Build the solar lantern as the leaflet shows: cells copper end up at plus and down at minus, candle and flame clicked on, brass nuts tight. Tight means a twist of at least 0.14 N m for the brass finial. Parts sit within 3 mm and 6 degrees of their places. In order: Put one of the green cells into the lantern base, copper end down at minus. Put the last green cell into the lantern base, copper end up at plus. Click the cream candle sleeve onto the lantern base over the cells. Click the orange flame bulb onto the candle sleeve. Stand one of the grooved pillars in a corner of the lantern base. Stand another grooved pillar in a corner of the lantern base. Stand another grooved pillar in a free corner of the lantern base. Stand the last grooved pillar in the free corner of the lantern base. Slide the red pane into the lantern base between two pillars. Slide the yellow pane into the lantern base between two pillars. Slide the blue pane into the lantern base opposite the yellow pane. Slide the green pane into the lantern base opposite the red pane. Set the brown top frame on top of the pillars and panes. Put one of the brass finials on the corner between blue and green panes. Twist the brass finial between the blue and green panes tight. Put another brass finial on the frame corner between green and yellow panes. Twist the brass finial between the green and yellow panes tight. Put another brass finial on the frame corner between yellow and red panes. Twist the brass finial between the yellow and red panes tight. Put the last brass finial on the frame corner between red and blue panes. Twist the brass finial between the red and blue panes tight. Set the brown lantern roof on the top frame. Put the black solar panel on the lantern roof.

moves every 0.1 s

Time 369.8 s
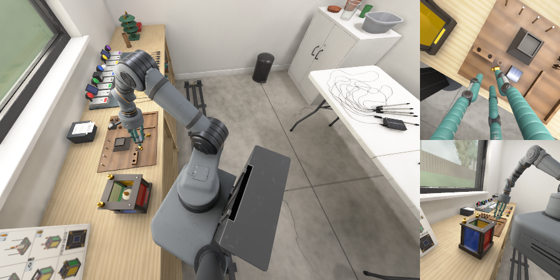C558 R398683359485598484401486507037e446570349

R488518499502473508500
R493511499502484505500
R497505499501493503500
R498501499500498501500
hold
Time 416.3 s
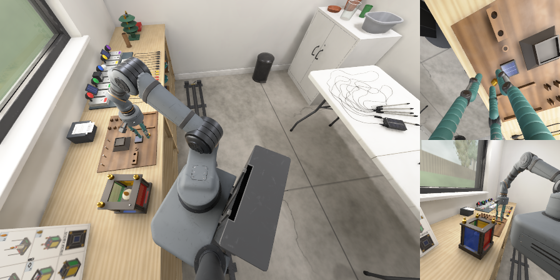C558 R401689375501600499413501450040e439576352

R495509519501487501500e498514510
R497504509501494501500
R500501503501498501500
R499500501
hold
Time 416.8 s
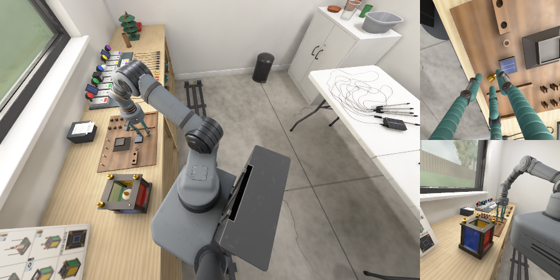C558 R399691379500600500418500443040e438579355

hold
hold
hold
R498505500500498500500
R497511500
R497515500500499500500
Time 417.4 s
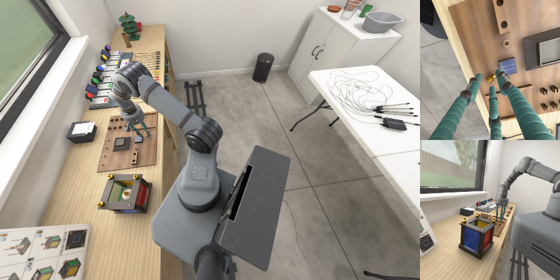C558 R399693379500600500419500442040e437581355

R498517500500499500500
R499515500
R500511500
R500506500
R500502500
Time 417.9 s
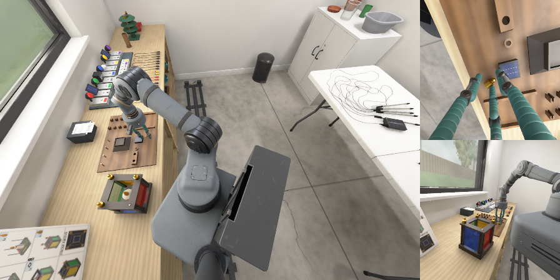C558 R398699379500600500419500441040e435586356

R502502496
R505501493
R507502490
R508502490
R508502490
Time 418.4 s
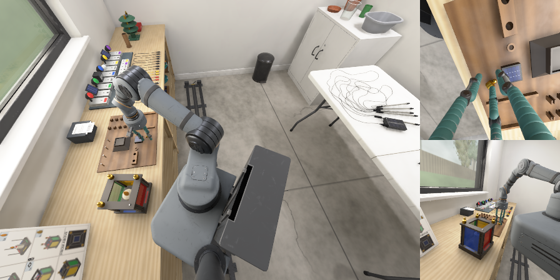C558 R400699376500600501419500441040e437584354

R507503490
R507503490
R507503491
hold
R502502498
